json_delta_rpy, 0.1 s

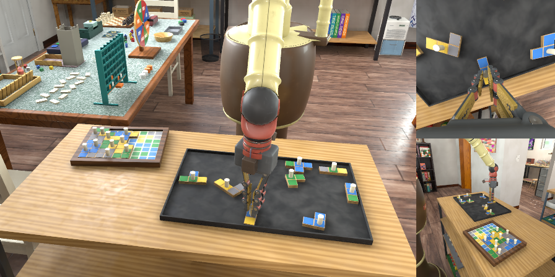R 732 200 45, 0 0 -100, 6 100 0, 11. Camera 1436 409 668, -78 -37 -51, -43 90 0

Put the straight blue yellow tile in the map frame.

{"arm": {"position": {"x": -0.4, "y": 0.0, "z": 7.8}, "grip": 0.00}}
